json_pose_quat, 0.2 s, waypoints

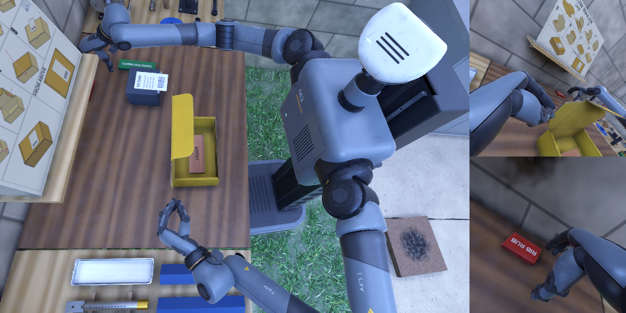R 737 -415 829, 7 11 -99, 99 -15 5, 78, tips 17 -1 124, 28 94 125, 6 94 125, -17 94 121. L 482 149 931, -12 -97 -23, -99 13 -5, 0, tips 16 -41 123, 24 -52 125, 6 -50 125, -13 -52 121. Base. Camera 454 296 1636, -20 -36 -91, -98 15 16
{"right": {"position": [0.737, -0.415, 0.829], "rotation": [0.019, -0.756, -0.652, -0.063], "gripper": 0.078, "thumb": [0.017, -0.001, 0.124], "index": [0.028, 0.094, 0.125], "middle": [0.006, 0.094, 0.125], "ring": [-0.017, 0.094, 0.121]}, "left": {"position": [0.482, 0.149, 0.931], "rotation": [0.453, 0.504, -0.601, 0.424], "gripper": 0.000, "thumb": [0.016, -0.041, 0.123], "index": [0.024, -0.052, 0.125], "middle": [0.006, -0.050, 0.125], "ring": [-0.013, -0.052, 0.121]}, "base": [0.000, 0.000, 0.000]}

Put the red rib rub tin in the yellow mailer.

{"right": {"position": [0.757, -0.407, 0.811], "rotation": [0.016, -0.756, -0.651, -0.065], "thumb": [0.016, -0.001, 0.124], "ring": [-0.016, 0.094, 0.121]}, "left": {"position": [0.481, 0.149, 0.931], "thumb": [0.017, -0.043, 0.122], "index": [0.024, -0.049, 0.124], "middle": [0.006, -0.050, 0.124]}, "base": [0.000, 0.000, 0.001]}
